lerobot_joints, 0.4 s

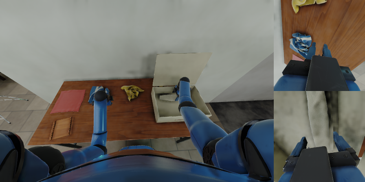R joints 22 41 42 1 -83 -110, 618 -428 75, 0 1 -100, 100 -3 0, 93. L joints -1 3 119 0 -101 -79, 509 208 192, 37 0 -93, -91 -17 -37, 27. Torso joints 756. Base. Camera 104 -3 874, 60 -2 -80, -4 -100 0
{"right_j1.pos": 21.8, "right_j2.pos": 41.5, "right_j3.pos": 41.7, "right_j4.pos": 0.7, "right_j5.pos": -83.4, "right_j6.pos": -110.4, "right_grip.pos": 99, "left_j1.pos": -1.2, "left_j2.pos": 3.3, "left_j3.pos": 119.2, "left_j4.pos": -0.4, "left_j5.pos": -100.6, "left_j6.pos": -79.0, "left_grip.pos": 28, "t1.pos": 756.5, "forward.pos": 0.0, "left.pos": 0.0, "turn_left.pos": 0.0}

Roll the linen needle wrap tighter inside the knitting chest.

{"right_j1.pos": 21.8, "right_j2.pos": 42.6, "right_j3.pos": 37.9, "right_j4.pos": 0.7, "right_j5.pos": -80.6, "right_j6.pos": -110.2, "right_grip.pos": 99, "left_j1.pos": -1.2, "left_j2.pos": 3.3, "left_j3.pos": 119.2, "left_j4.pos": -0.4, "left_j5.pos": -100.6, "left_j6.pos": -79.0, "left_grip.pos": 28, "t1.pos": 756.5, "forward.pos": 0.0, "left.pos": -0.2, "turn_left.pos": 0.0}
